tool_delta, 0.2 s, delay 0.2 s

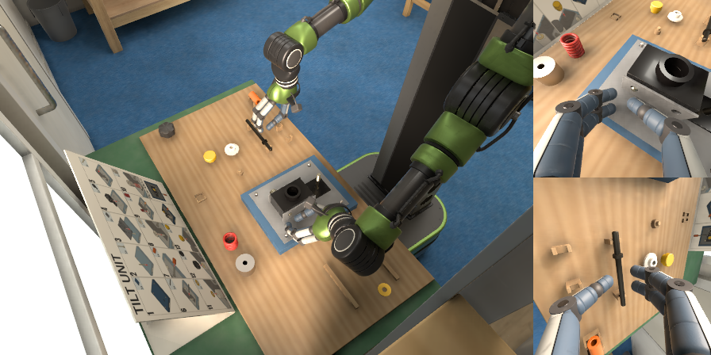R -35 815 725, -46 84 -29, -71 -55 -45, 22, tips 0 -20 146, 12 19 147, -12 19 147. L 41 824 416, -62 70 35, 50 2 87, 14, tips 0 16 145, 12 -15 147, -12 -15 147. Base. Camera 886, -3 83 56, 100 4 0

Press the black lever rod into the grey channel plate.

R501500511500500500501t500500500i500500500m500500500 L493502506499499499511t500500500i500500500m500478505 B500500500
